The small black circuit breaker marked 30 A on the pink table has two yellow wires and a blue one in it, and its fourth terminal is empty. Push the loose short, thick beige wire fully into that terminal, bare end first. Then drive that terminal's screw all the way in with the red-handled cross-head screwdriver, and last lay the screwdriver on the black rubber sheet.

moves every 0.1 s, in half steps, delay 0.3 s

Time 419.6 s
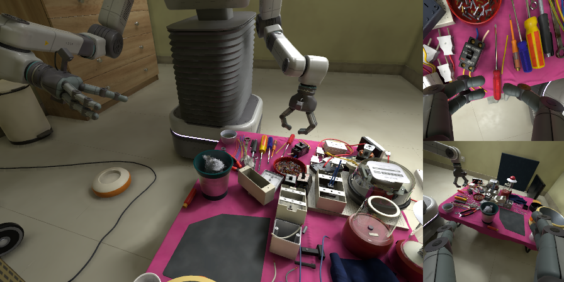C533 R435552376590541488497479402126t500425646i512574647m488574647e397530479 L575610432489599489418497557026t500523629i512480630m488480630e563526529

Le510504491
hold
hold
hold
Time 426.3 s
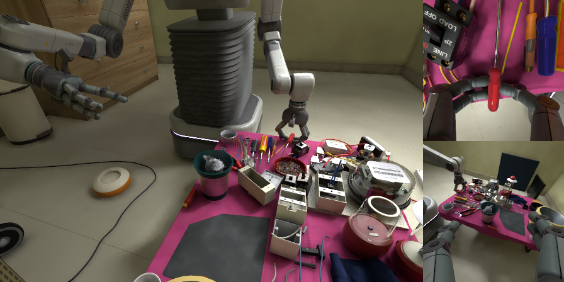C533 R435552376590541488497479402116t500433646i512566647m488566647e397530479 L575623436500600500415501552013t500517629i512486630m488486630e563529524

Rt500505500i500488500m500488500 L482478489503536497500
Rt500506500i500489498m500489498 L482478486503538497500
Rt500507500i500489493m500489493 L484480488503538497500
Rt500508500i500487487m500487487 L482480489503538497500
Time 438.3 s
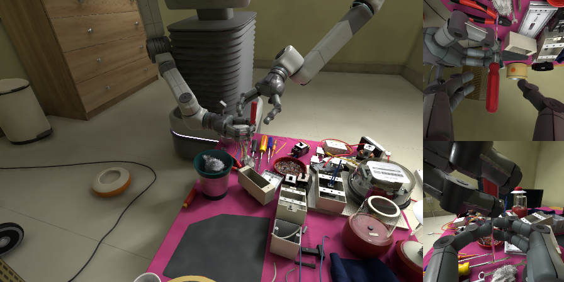C533 R531591403588500452452500412000t500490628i512507630m488506630e441544507 L528575403444553437576504435073t500550646i512460647m488460647e631483455

L503494500529500479500t500488500i500505500m500505500
Rt500506497i500493496 L504496502528500477500t500488500i500504500m500504500
L503494500529502476500t500488500i500502500
L500494503529502479500t500497499i500504499m500504499
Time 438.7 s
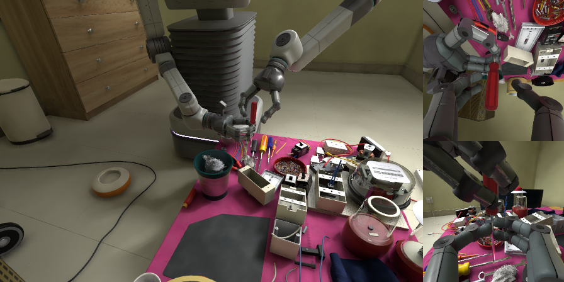C533 R531591403588500452452500412000t500490628i512507630m488506630e440544507 L528575402453573451576505435048t500539646i512474647m488473647e631477450

L501494504529502479500t500494498i500507498m500507498
L501496504531502477500t500498500i500501500m500501500
L500494503531502477500t500493499i500503500m500503500
L500494503531502477500t500489497i500505498m500506498
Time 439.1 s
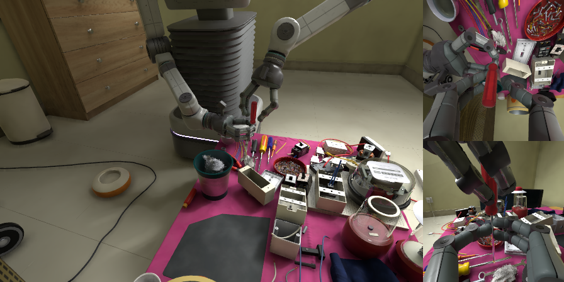C533 R531591403588500452452500412000t500490629i512506630m488506630e440544507 L529575403465588468576507435032t500526646i512478647m488477646e630478447

L501494501531502477500t500500501i500497501m500497501
L501494501529502479500i500495501
L499492501526500481500t500506502
L499494501516500488500
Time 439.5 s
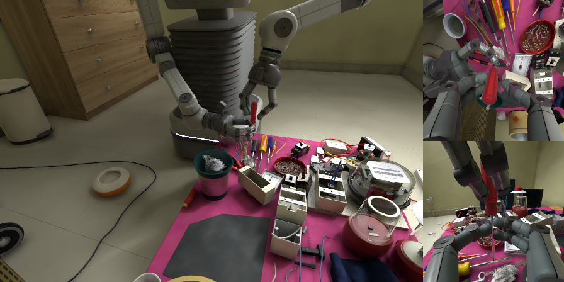C533 R531591403588500452452500412000t500490629i512506630m488506630e440544507 L529574403479597488576509436020t500520644i512482646m488482645e626486444

hold
hold
hold
hold
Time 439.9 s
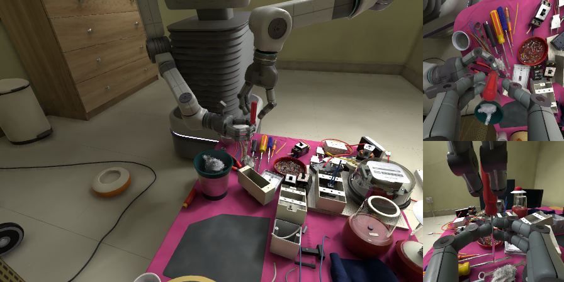C533 R531591403588500452452500412000t500490629i512506630m488506630e440544507 L529574404491599506577511437028t500523646i512478646m488478647e620495440

hold
Lt500499500m500501500
Lt500495500i500505500m500506500
hold
Lt500495500i500505500m500506500
Lt500495500i500505500m500506500
Lt500495500i500505500m500506500
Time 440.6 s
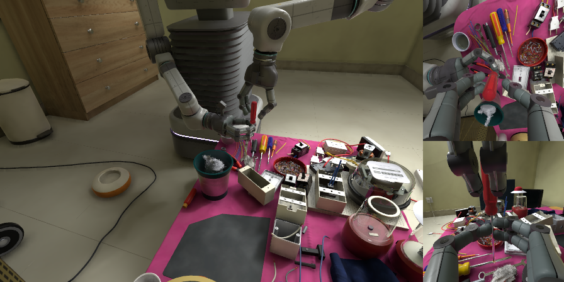C533 R531591403588500452452500412000t500490629i512506630m488506630e440544507 L530574404492599506577511437026t500522646i512478647m488479647e620496440

Lt500495500i500505500m500506500
Lt500495500i500505500m500506500
Lt500499500i500501500m500502500
Lt500488494i500509496m500510495
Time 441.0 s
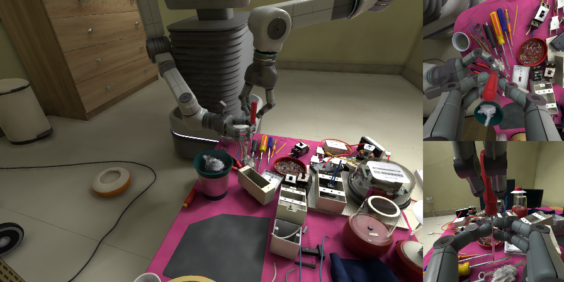C533 R531591403588500452452500412000t500490629i512506630m488506630e440544507 L530574404492599506577511437013t500516646i512485647m488486647e620496440

Lt500477488i500517492m500518491
Lt500471483i500522489m500523488
Lt500473484i500522489m500519490
Li500525488m500513494
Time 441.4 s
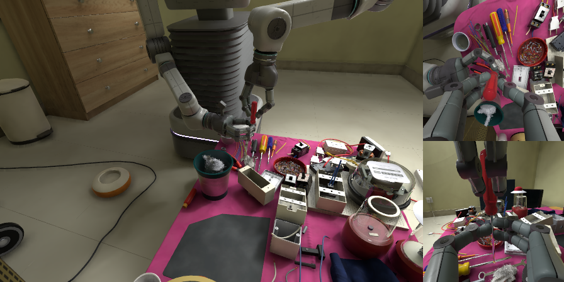C533 R531591403588500452452500412000t500490629i512506630m488506630e440544507 L530574404492599506577511437008t500513645i512487646m488490647e620496440

Li500526487m500511495
hold
hold
hold
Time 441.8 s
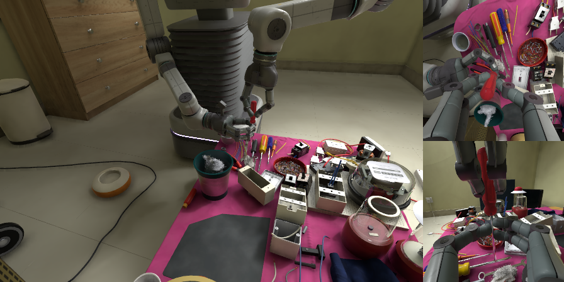C533 R531590403588500452452500412000t500490629i512506630m488506630e440544507 L530574404492599507577511437002t500511644i512486646m488497644e620496440

Lt500481491i500519492m500507497
Lt500494498i500506498m500502499
Lt500501500i500499500m500499500
Lt500501500i500499500m500499500
Lt500501500i500499500m500498500
Lt500502500i500499500m500497500
Lt500505499i500496499m500491500
